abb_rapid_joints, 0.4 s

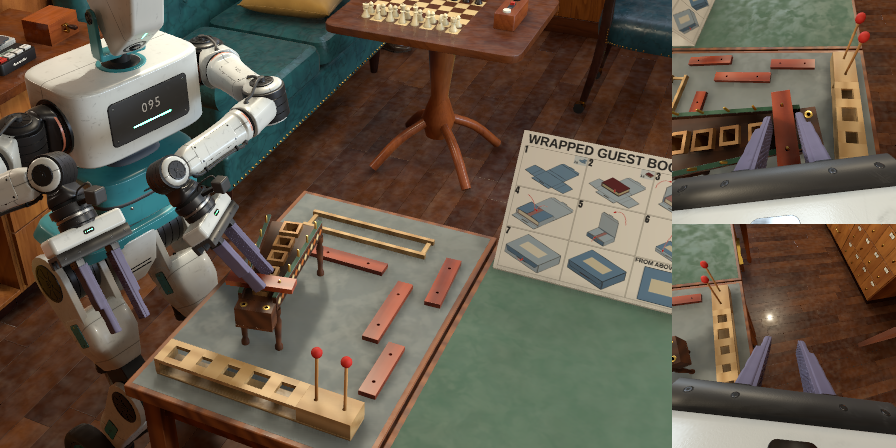R joints 84 74 -60 113 -107 85 40, 533 -391 252, 61 -6 -79, -9 -100 0, 42. L joints 96 -16 -94 70 -119 101 110, 528 -88 152, 56 28 -78, 45 -90 0, 39. Torso joints 294. Base. Camera 1513 -1022 1196, -54 63 -57, 76 64 -1
T_ROB_R: MoveAbsJ [84.1,74.5,-60.2,112.5,-107.5,84.6,40.4], vmax, fine, tool0;
T_ROB_R: g_MoveTo 41.6;
T_ROB_L: MoveAbsJ [96.3,-16.0,-94.1,70.1,-118.5,100.9,109.6], vmax, fine, tool0;
T_ROB_L: g_MoveTo 38.6;
Set_torso [293.7];
Set_base [0.0,0.0,0.0];

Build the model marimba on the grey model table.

T_ROB_L: MoveAbsJ [98.0,-15.5,-92.7,70.3,-117.5,101.7,108.1], vmax, fine, tool0;
